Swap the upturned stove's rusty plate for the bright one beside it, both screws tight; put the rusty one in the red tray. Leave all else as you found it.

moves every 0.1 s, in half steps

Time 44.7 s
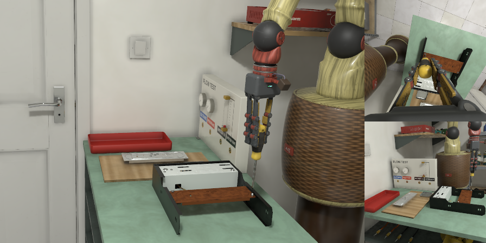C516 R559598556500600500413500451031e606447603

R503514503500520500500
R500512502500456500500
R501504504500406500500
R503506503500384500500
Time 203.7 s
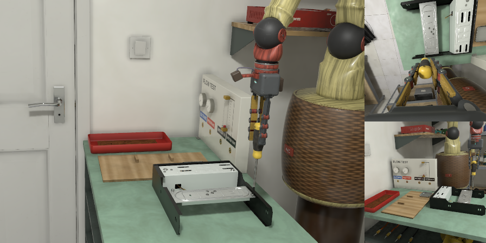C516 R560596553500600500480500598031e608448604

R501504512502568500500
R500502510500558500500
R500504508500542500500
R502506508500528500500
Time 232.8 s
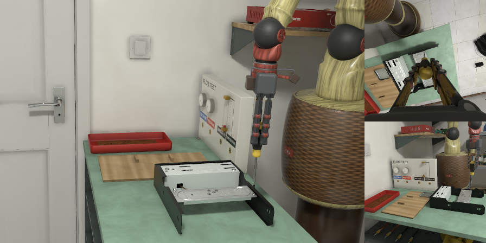C516 R559595555499600499508499400031e607446605

R455486500500420500500
R445492501500404500500
R440494500500396502500
R441494502500390502500
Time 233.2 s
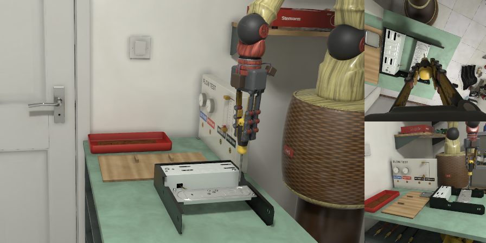C516 R547594555500600499567499426031e601448603

R441492502500386502500
R441492502500386502500
R441494502500388502500
R441494502500388502500
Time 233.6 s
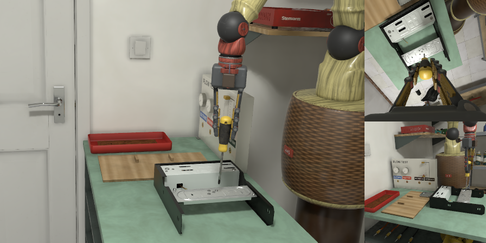C516 R534593555500600500600500499031e594451602

R440494500500388502500
R440494500500386502500
R441494502500386500500
R443492501498388500500
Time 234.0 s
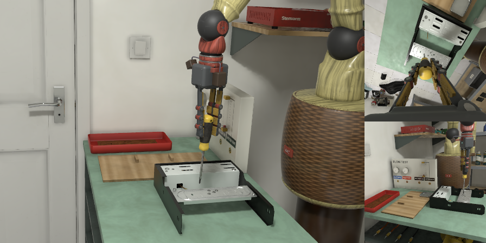C516 R521593554500600500568499573031e587455600

R445494501498392500500
R447492502499398502500
R453492501500410502500
R464494502500426502500
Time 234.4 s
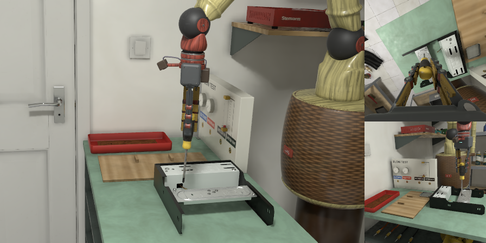C516 R510592554500600500502500600031e581459599

R474498502500446500500
R482502502498462500500
R492508502498480500500
R499514502
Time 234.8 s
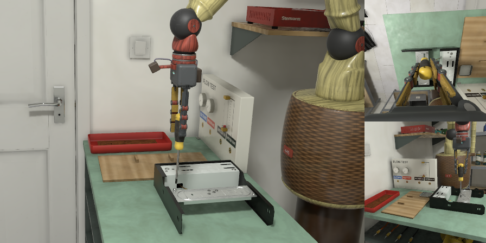C516 R505593554500600500472500596031e578461599

R503508503500498502500
R503500503
R503494503500500500500
hold
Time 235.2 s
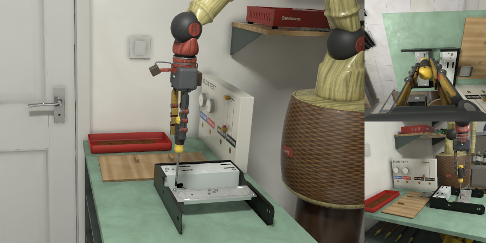C516 R505595554500600500471500596031e577462598

R500496502
hold
hold
hold
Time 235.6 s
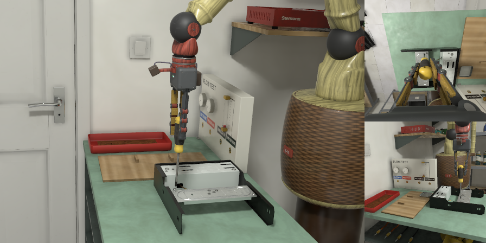C516 R505595553500600500471500596031e577462598

hold
hold
hold
hold
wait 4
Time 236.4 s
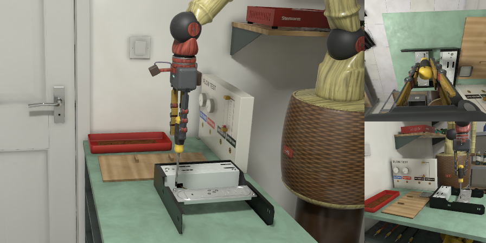C516 R505595553500600500471500596031e577462598

hold
hold
hold
hold
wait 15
